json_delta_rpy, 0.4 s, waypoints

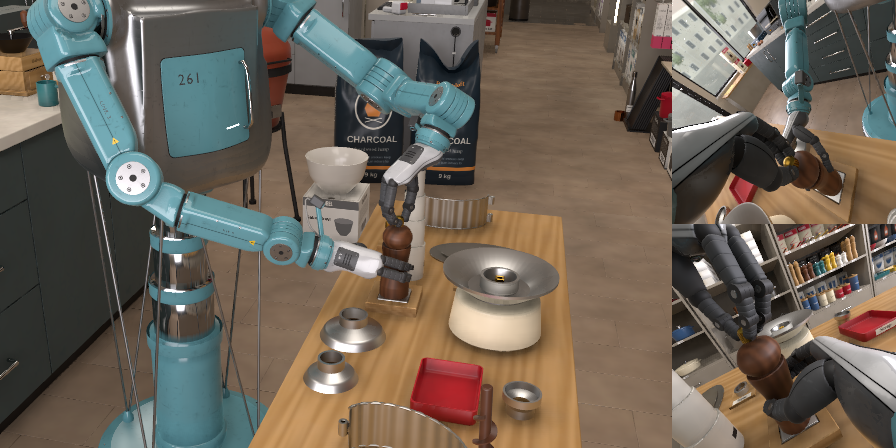R 500 136 861, 7 91 -41, 100 -7 1, 38, tips 16 20 124, 21 73 125, 5 74 125. L 502 142 958, 0 2 -100, 7 100 2, 11, tips 15 -34 124, 24 -61 125, 6 -60 125. Base. Camera 1335 -908 1490, -64 67 -38, 72 69 2

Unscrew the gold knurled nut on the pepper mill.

{"right": {"position": {"x": -0.1, "y": -0.1, "z": 0.1}, "rotation": {"roll": 0.1, "pitch": 0.1, "yaw": 0.0}, "grip": 0.24, "thumb": {"thumb_x": 1.3, "thumb_y": 19.9, "thumb_z": -4.3}, "index": {"index_x": -1.1, "index_y": -12.8, "index_z": -2.8}, "middle": {"middle_x": -0.5, "middle_y": -7.9, "middle_z": -2.1}}, "left": {"position": {"x": -0.4, "y": -0.7, "z": 0.8}, "rotation": {"roll": -0.6, "pitch": 0.2, "yaw": 46.3}, "grip": 0.00, "thumb": {"thumb_x": 1.9, "thumb_y": -16.6, "thumb_z": -5.7}, "index": {"index_x": -1.7, "index_y": 9.3, "index_z": -3.1}, "middle": {"middle_x": -0.2, "middle_y": 9.3, "middle_z": -4.1}}}
